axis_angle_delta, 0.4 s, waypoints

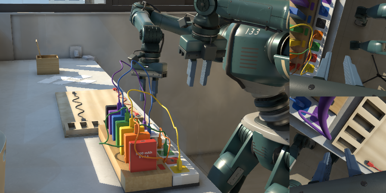R 387 -122 108, 7 7 -100, 64 -77 -1, 30. L 377 164 222, -3 -25 -97, -100 9 1, 27. Base. Camera 907 1010 431, -40 -88 -25, -91 41 1

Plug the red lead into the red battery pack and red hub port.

right position: 0.0 0.0 0.0
left position: 0.0 0.0 0.0
base: -0.7 -6.8 -4.5
